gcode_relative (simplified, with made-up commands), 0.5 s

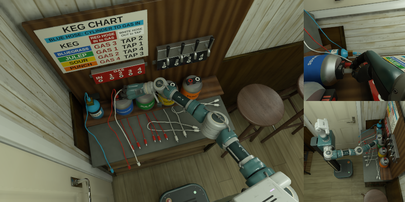R 734 220 1043, 61 48 -63, -36 87 32, 1, tips 8 38 123, 24 54 125, 9 53 127, -10 41 60, -21 40 54. Base. Camera 188 232 2057, 41 -12 -91, -29 -96 0

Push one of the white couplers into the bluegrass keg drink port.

G91 G1 X0.9 Y1.3 Z6.0 A0.0 B0.1 C0.2 S0.0
M100 (index) -0.3 -1.7 0.0
M100 (middle) -0.2 -1.2 -0.8
M100 (ring) 0.5 1.5 -2.3
M100 (little) -0.8 1.9 -2.3
